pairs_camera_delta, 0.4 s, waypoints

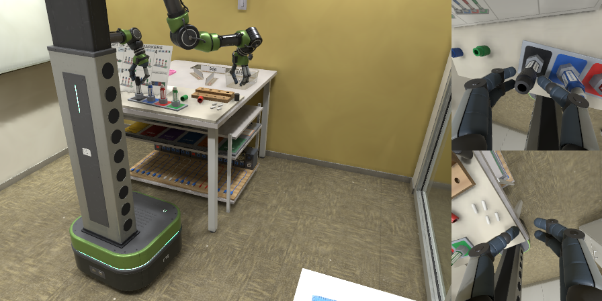R 69 -347 1805, -2 90 45, 75 31 -59, 24, tips 0 -21 145, 12 20 147, -12 20 147. L -492 -399 2007, -25 82 51, 89 40 -20, 34, tips 0 26 145, 12 -26 147, -12 -25 147. Base. Camera 1437, 2 -89 -45

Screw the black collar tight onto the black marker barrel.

R: position x=+0 y=+0 z=+0 grip=-1 thumb thumb_x=+0 thumb_y=+0 thumb_z=+0 index index_x=+0 index_y=+0 index_z=-1 middle middle_x=+0 middle_y=+0 middle_z=+0 | L: position x=+0 y=-1 z=+3 rotation rx=+1.4 ry=-50.1 rz=-25.5 grip=-1 thumb thumb_x=+0 thumb_y=+0 thumb_z=+0 index index_x=+0 index_y=+0 index_z=+0 middle middle_x=+0 middle_y=+0 middle_z=+0 | base forward=+0 left=+0 turn_left=+0.0
